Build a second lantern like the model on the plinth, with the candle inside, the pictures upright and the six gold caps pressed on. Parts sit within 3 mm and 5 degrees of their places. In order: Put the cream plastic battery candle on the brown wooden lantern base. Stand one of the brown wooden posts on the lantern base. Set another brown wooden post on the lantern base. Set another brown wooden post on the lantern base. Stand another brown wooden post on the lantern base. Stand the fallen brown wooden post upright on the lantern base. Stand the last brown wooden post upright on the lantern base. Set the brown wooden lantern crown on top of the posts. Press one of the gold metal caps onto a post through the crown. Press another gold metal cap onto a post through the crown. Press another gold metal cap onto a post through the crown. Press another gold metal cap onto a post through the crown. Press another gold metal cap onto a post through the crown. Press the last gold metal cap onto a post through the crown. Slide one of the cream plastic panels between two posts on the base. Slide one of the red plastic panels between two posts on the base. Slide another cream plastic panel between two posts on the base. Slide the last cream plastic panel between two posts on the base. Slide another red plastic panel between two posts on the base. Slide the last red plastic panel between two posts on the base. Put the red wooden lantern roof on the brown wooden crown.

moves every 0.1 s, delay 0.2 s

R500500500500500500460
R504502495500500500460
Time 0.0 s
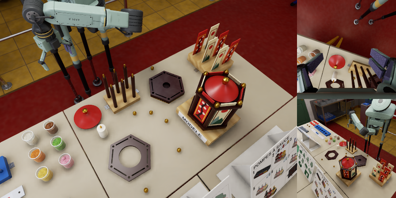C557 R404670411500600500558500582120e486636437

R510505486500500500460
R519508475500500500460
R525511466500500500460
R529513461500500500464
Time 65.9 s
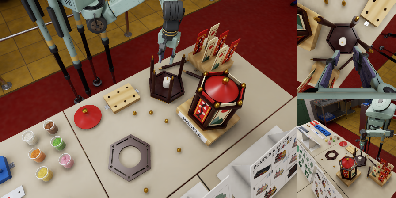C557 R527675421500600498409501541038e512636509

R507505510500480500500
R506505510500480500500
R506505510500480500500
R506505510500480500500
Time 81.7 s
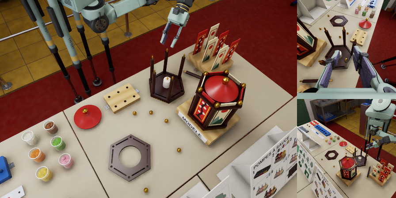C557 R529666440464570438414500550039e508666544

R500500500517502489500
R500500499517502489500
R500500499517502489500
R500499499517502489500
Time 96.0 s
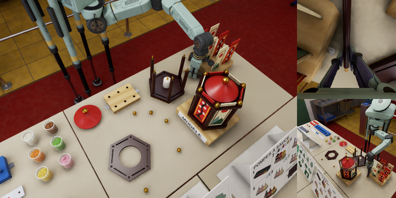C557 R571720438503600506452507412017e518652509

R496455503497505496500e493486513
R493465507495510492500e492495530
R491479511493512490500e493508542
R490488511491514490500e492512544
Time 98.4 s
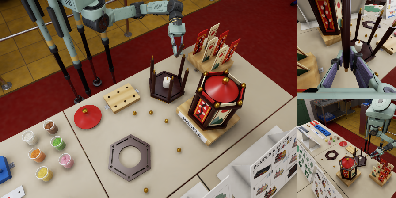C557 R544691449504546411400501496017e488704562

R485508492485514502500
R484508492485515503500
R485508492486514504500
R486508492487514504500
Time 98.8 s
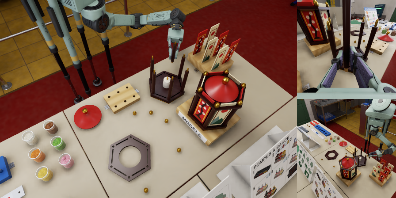C557 R538694446484526405401501517017e486720555

R485510492487514505500
R486514493488514505500
R490520495491510504500
R495522497496505502500
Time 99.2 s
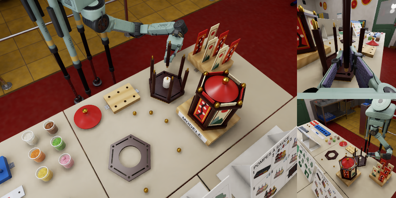C557 R532698443464506407407500537017e486731546

R498515499499502501500
hold
R500501500
hold
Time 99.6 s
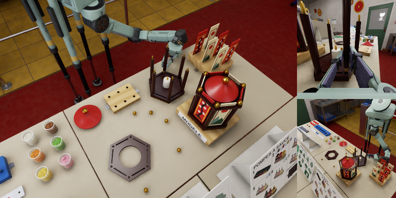C557 R530705441457499410410500543017e483738540

hold
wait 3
R501503500
R501507501
R501509501
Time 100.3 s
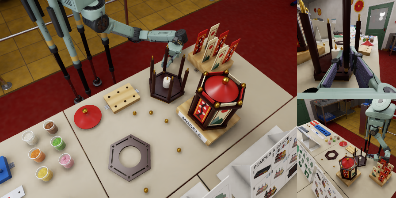C557 R530705441457499410410500543017e484738540

R500509500
R500509499
R500509500
R500506500
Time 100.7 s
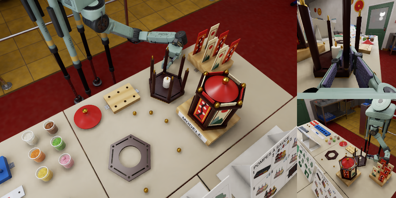C557 R530709442457499410410500543017e483739540

hold
hold
R500501500500500500524
hold
hold
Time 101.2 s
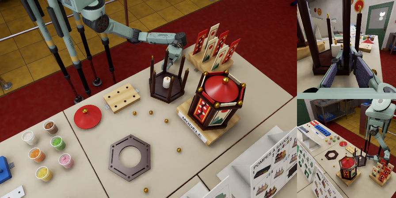C557 R530711442457499410410500543017e482740539

hold
hold
hold
hold
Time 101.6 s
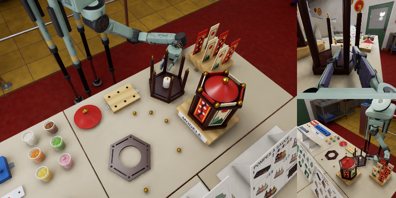C557 R530711442457499410410500543037e482740539

hold
hold
R500488500500500500519
R500474500
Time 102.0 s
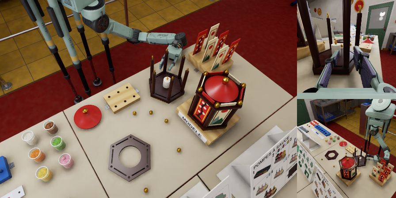C557 R530711442457499410410500543041e482740539

R500458500
R500450500
R500445500e520472509
R499443500
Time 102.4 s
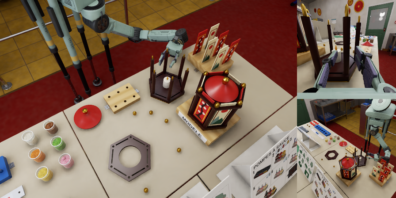C557 R530701442457499410410500543055e485736540

R500444500
R499446498500500500500
R493455486504502498500
R485468473509504495500
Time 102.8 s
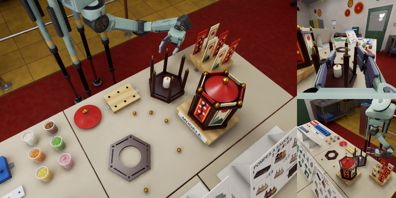C557 R530678442457500410410500543060e494724543

R480480462513506493500
R478489458515506492500e529450484
R478496457516506491500e526450481
R477501457516507490500e524453474
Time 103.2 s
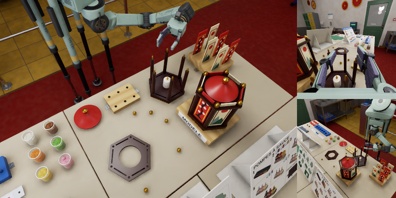C557 R525664432452514413412500548060e505707541

R477507456515507489500e522456467
R477513456515507489500e518458466
R477519456515506489500
R478522458514506489500
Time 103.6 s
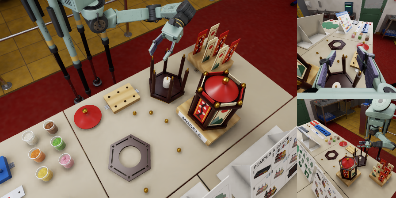C557 R515663414448539424418500557060e516687530

R478525457514507488500
R478527457514507488500
R478527457513506487500
R478527458513506487500
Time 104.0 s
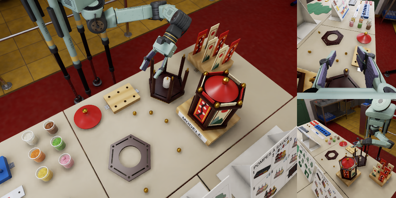C557 R506672396449562441424499565060e521672512

R479526458512506487500
R479527457512506486500
R478527457512506485500
R477527456512507485500
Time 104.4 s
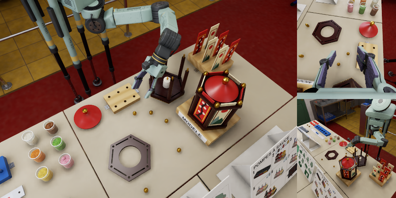C557 R497684378457581460431499572060e521661489

R478526457511507485500
R479527456511507485500
R479526457510506485500
R478527456510507484500
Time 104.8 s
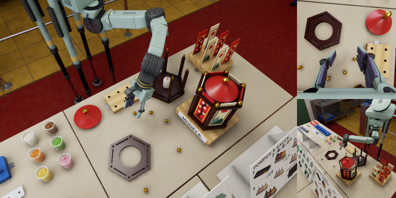C557 R488695359472594479439499579060e512654461

R479528458509506484500
R481529463508506486500
R488529476505504490500
R495527489
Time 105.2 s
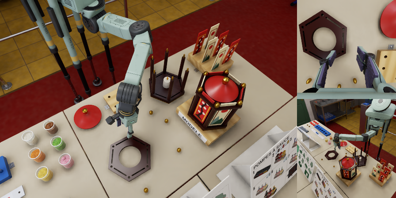C557 R479706342491599495447499585060e494654434

R501518497
hold
R500501500
hold
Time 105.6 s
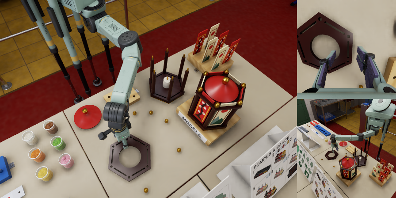C557 R476716335500600500450500586060e485658425

hold
hold
hold
hold
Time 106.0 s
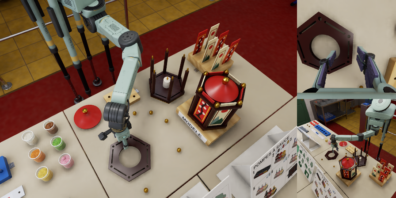C557 R476716335500600500450500586060e485658425

R500507500
R500514499
R500518499
R500516500
R500510500
hold
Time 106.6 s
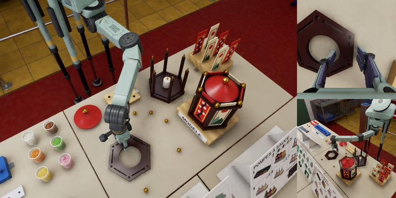C557 R476720335500600500450500586060e486661425

hold
hold
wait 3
R500500500500500500460
R500500500500500500460
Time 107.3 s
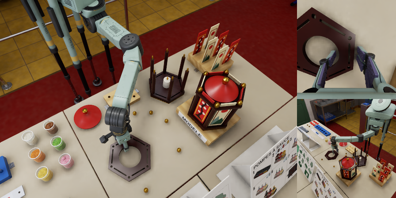C557 R476723335500600500450500586060e486662425

R500500500500500500460
R500500500500500500460
R500500500500500500460
R500500500500500500490
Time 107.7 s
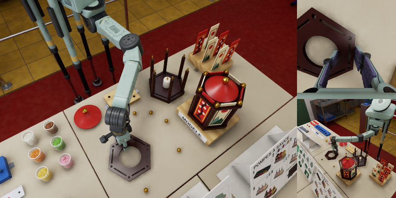C557 R476723335500600500450500586042e486662425

R500500500500500500490
R500500500500500500490
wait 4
R500489500
R501476502
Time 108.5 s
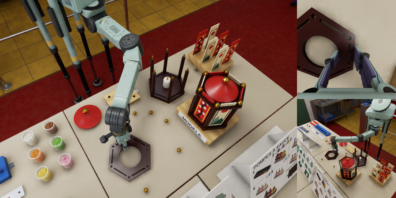C557 R476723335500600500450500586042e486662425

R505464512
R511459523
R516460531500499500500
R517461536
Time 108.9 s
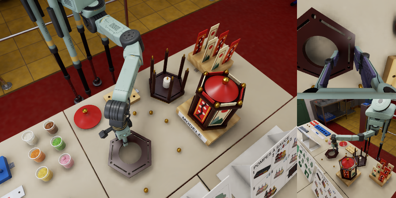C557 R477713338500600500450500586042e487657427

R517463538
R517463538501499500500
R517464538e516476535
R517464537e513476535
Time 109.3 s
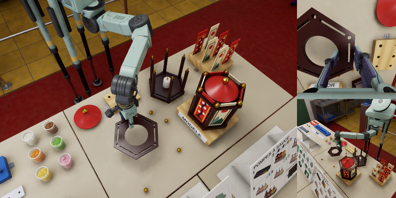C557 R484697353500600499449501586042e496647440

R518463538500499500500e514484534
R518464538e515493533
R518466539
R519468540501499500500
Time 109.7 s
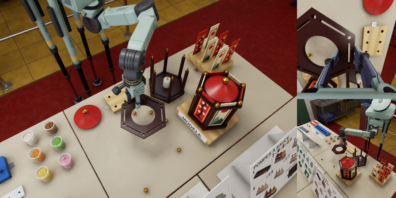C557 R491682368500600499448501585042e503639455

R520473543
R522477546501498500500
R523484548
R523488549
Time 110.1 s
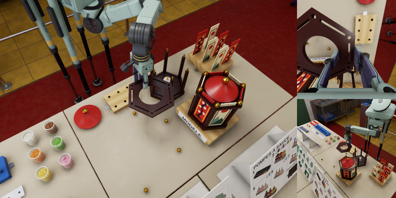C557 R499670385500600500447501585042e507634469

R523492550500499500500
R524494551
R524495550
R523496549501499501500
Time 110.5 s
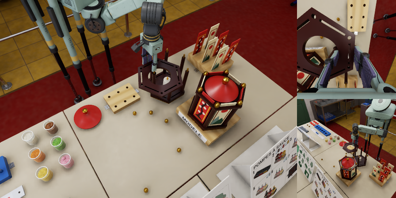C557 R508665405500600499445501584042e511633489

R523498549501498500500
R521501545e495502542
R514510529500499500500e495502530
R506518513
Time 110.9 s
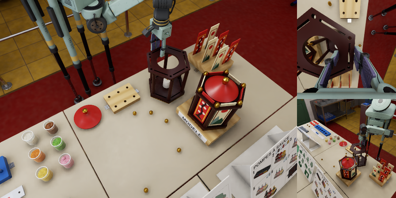C557 R518664426500600500444500583042e512635508

R501515503
R500506500
hold
hold
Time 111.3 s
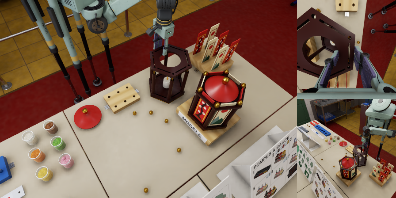C557 R520669431500600500443500582042e511637516

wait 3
R501504500
R501509499
R501512499
R500512499
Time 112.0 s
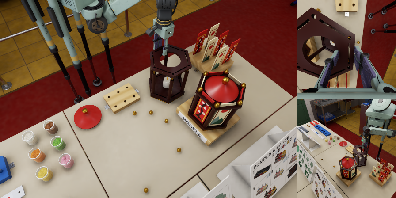C557 R520670431500600500443500582042e511638516

R500512500
R500511500
R500507500
hold
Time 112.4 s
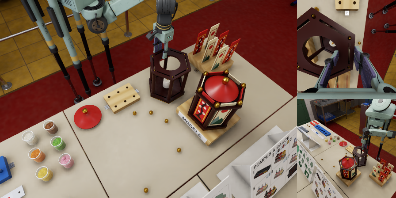C557 R521675431500600500443500582042e512640517

hold
hold
R500501500500500500513
hold
hold
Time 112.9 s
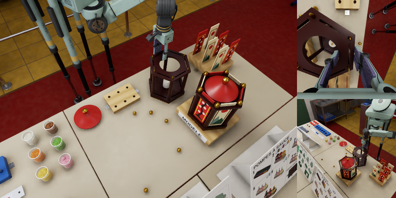C557 R521677431500600500443500582042e512641517

hold
hold
hold
hold
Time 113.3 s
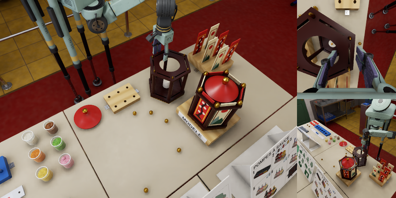C557 R521677431500600500443500582055e512641517

hold
R500488500
R499475499
R495466491
R489467481
R481479467
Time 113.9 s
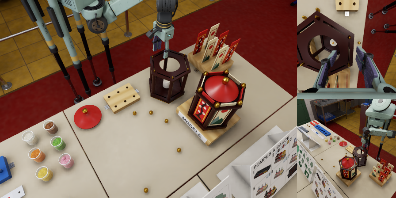C557 R520670431500600500443500582055e512639517

R475494458
R473505453
R473511452
R474519455e503507458
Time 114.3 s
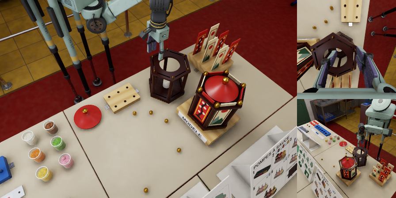C557 R512663416500600500443500582055e511632504

R477527459e507518461
R479535464e507521467
R481541468
R482544470
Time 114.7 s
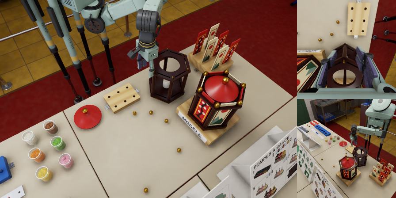C557 R502672398500600500443499582055e512635486

R484545471
R484545471
R484545472
R485544474
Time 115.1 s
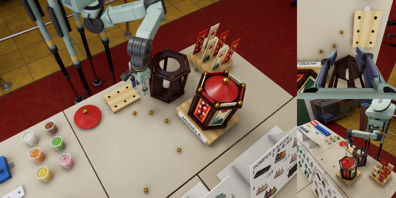C557 R495690386500600501443499582055e513643474

R487543477
R492537485
R497529494
R500515500
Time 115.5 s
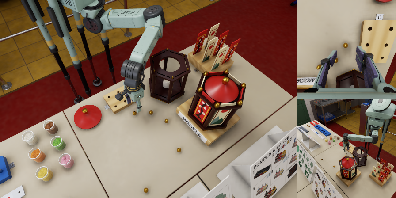C557 R488709375500600501443499582055e512651463

hold
hold
R501500500
hold
hold
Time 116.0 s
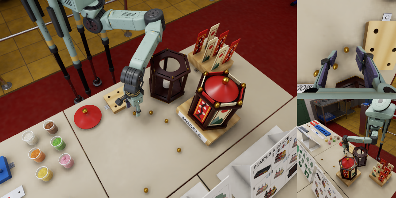C557 R488714375500600500443500582055e513654462

hold
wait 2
R500508500
R500516500
R500520500
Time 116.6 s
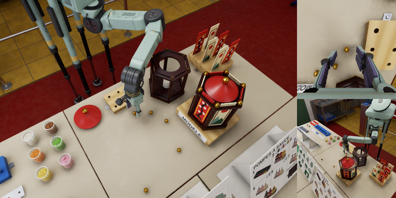C557 R488714375500600500443500582055e513655462

R500518500
R500511500
R500505500
hold
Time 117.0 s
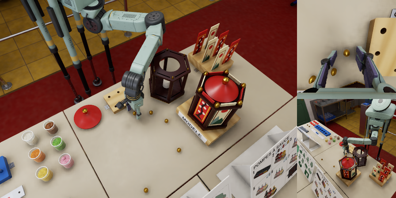C557 R488722375500600500443500582055e514658461

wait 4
R500500500500500500460
R500500500500500500460
R500500500500500500460
R500500500500500500460
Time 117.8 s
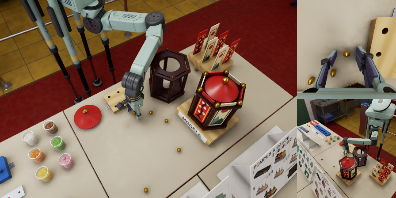C557 R488722375500600500443500582055e514658461

R500500500500500500460
R500500500500500500466
hold
hold
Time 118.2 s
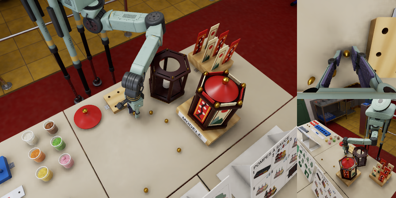C557 R488722375500600500443500582025e514658461

hold
hold
R500494500
R500482501
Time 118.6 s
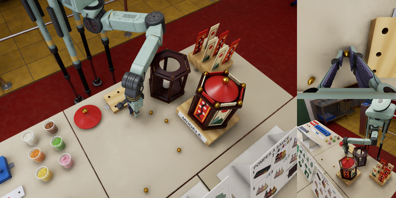C557 R488722375500600500443500582017e514658461

R501470508
R502463522
R502461533
R502461540
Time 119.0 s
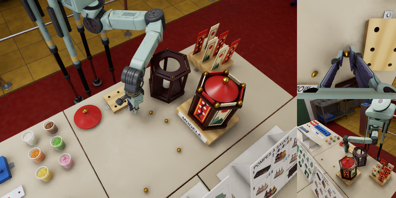C557 R489714377500600500443500582017e514655463

R503462542
R503463543
R503464542
R504464541
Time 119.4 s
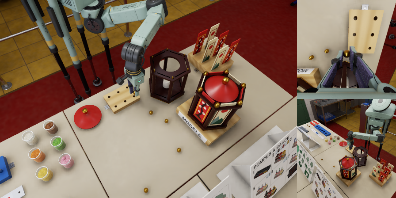C557 R490698393500600499443501582017e515647478

R507463541
R511463539
R518463536
R526464532
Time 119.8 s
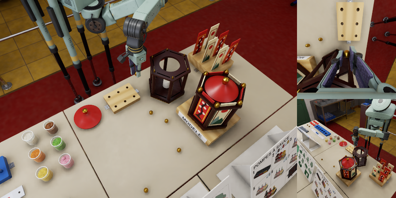C557 R492683410500600499443501582017e515640494

R533466527
R537469523
R532481517
R519503510
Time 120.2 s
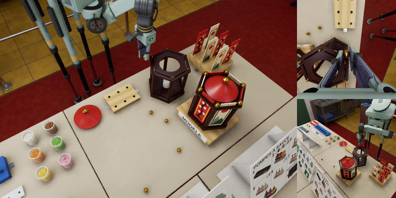C557 R503668423500600499443500582017e513638507

R509514504
R503510501
hold
hold
